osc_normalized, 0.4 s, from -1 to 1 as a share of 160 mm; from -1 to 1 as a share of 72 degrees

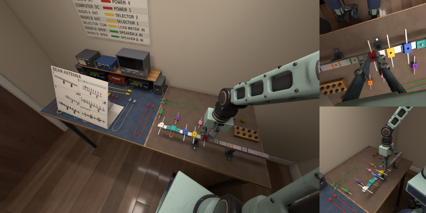R 325 122 118, 0 0 -100, -26 96 0, 19. Head 33 52. Camera -17 176 676, 52 34 -78, 55 -84 0

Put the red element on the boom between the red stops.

[-0.001, 0.002, -0.004, 0.000, 0.000, 0.000, 0.84, 0.000, 0.000]
